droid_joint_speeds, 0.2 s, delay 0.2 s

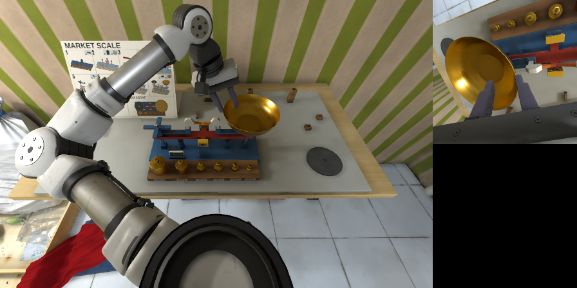R joints -61 90 65 114 67 94 121, 660 -34 235, 1 -36 -93, -1 93 -36, 35. Torso joints 651. Base. Head 0 52. Camera 245 0 585, 61 0 -79, 0 -100 0

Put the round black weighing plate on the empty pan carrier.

[0.58, 0.22, 0.11, -0.10, 0.05, -0.13, -0.39, 0.26, 0.000, 0.000, 0.000, 0.00, 0.00, 0.00]
